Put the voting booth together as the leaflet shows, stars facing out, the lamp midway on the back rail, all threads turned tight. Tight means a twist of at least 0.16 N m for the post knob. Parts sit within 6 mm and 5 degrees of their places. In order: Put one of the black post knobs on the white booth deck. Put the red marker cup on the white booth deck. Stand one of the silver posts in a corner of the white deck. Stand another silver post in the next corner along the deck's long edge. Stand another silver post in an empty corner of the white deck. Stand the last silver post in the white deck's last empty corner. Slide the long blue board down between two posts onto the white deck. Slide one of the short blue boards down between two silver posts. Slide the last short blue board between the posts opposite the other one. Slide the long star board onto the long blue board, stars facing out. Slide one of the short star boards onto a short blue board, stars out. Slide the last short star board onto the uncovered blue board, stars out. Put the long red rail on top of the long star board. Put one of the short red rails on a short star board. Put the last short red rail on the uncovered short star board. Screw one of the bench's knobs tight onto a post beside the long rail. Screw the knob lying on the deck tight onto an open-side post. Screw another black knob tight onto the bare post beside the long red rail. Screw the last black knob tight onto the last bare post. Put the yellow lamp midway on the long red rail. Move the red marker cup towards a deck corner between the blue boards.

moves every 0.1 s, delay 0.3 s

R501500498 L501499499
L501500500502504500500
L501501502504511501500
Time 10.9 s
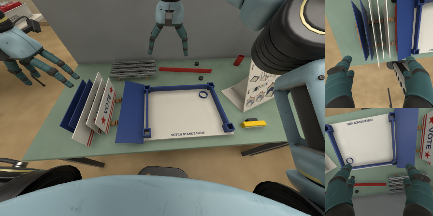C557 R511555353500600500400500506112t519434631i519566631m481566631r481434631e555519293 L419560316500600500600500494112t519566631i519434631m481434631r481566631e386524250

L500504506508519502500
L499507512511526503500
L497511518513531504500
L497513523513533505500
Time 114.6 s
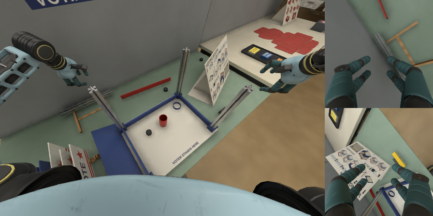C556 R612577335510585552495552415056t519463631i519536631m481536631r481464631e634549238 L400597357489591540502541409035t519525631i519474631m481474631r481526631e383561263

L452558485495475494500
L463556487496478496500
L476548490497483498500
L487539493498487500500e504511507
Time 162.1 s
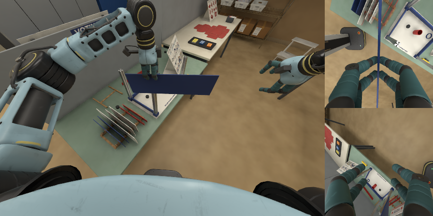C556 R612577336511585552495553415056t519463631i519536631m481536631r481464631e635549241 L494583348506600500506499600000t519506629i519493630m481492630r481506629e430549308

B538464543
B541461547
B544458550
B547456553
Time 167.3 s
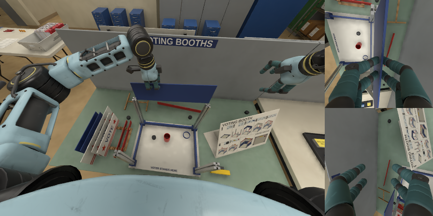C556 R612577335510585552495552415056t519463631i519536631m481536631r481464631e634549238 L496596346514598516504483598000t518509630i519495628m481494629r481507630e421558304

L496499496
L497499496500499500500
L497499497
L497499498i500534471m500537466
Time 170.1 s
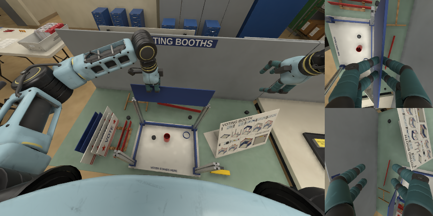C557 R612577335510585552495552415056t519463631i519536631m481536631r481464631e634549237 L496599345508598516506483598000t518508630i519495628m481494629r481507630e423558305

hold
Li500533473r500467476
hold
hold
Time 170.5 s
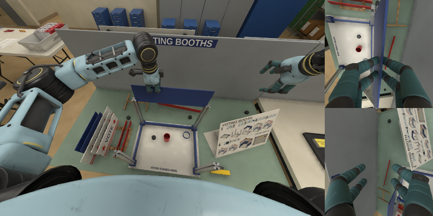C557 R612577335510585552495552415056t519463631i519536631m481536631r481464631e634549237 L497600345508598516505483598000t518508630i519495628m481494629r481507630e423558305

L498510499501501499500
L498521499502501499500
L497534499
L498541499e498515497
L498549499e498518496
L499556498e501521496
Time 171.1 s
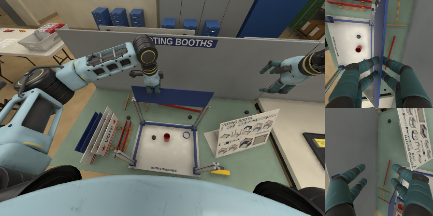C557 R612577335510585552495552415056t519463631i519536631m481536631r481464631e634549237 L496602345508598517506483598000t518508630i519495628m481494629r481507630e422560304

L499561498e502524495
L499563499i500533474m500537467r500466475
L498563499
L498563499
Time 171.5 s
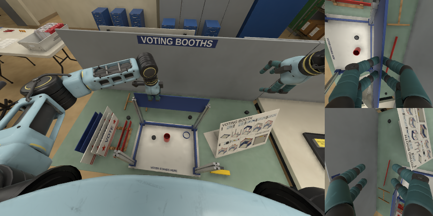C557 R612577335510585552495552415056t519463631i519536631m481536631r481464631e634549237 L496615345508598518506482598000t518508630i519495628m481494629r481507630e422565303

L498564498
L499563498
L499561498
L498557499
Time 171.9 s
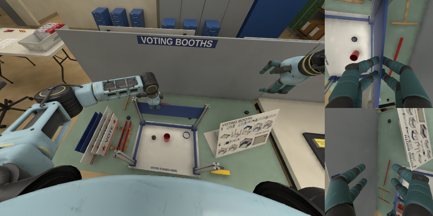C557 R612577335510585552495552415056t519463631i519536631m481536631r481464631e634549237 L496639345508598517506482598000t518508630i519495629m481494629r481507630e424574301

L498548499
L498538499
L499527498
L499519498
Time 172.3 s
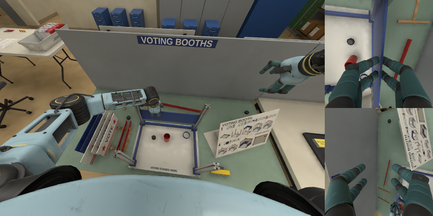C557 R612577335510585552495552415056t519463631i519536631m481536631r481464631e634549237 L496659345508598517506482598000t518508630i519495629m481494629r481507630e428582299

L499511499
hold
hold
Lt500479489i500532475
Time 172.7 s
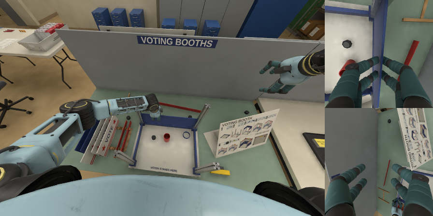C557 R612577335510585552495552415056t519463631i519536631m481536631r481464631e634549237 L496670345508598518506482598000t518508630i519495629m481494629r481507630e431587298

hold
hold
L499500499500500500500t500489495i500518490m500522487r500481490
Lt500501500i500501500m500501500r500501500
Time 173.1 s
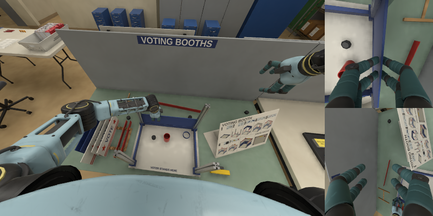C556 R612577335510585552495552415056t519463631i519536631m481536631r481464631e633549238 L496671346508598518506481598000t518508630i519495629m481494629r481507630e431587298

Lt500502500i500498500m500498500r500502500
L499501499t500504500i500496500m500496500r500504500
Lm500497499
hold
Li500497500m500498500r500503500
Lt500501501i500496501m500497501r500503500
L499492499t500502501i500496501m500496501r500503500
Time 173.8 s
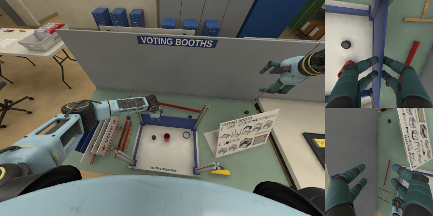C556 R612577335510585552495552415056t519463631i519536631m481536631r481464631e634549238 L496671346508598518506482598004t518512630i519492629m481490630r481510630e432587298

L499480499t500502501i500496501
L497470495499497500500i500497501r500502501
L493464488497493499500m500499501
L482469475495486498500m500499501e471487497
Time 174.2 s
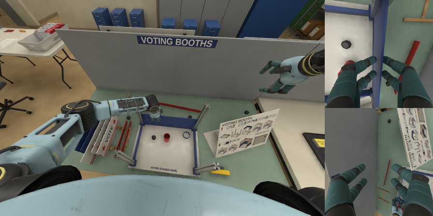C556 R612577335510585552495552415056t519463631i519536631m481536631r481464631e634549238 L496671345508598518506482598010t518514630i519488630m481487630r481514630e431587298

L466479460492480498500t500501500
L449490452491475498500
L437497451491473498500
L428501457491473498500
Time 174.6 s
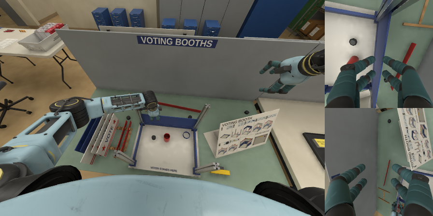C557 R612578335510585552495552415056t519463631i519536631m481536631r481464631e633549237 L493660341508598516497484599014t518515631i519485631m481485631r481516631e426584298

L424503464492473499500
L420504471492474500500
L419503477493474500500
L417503482494474501500
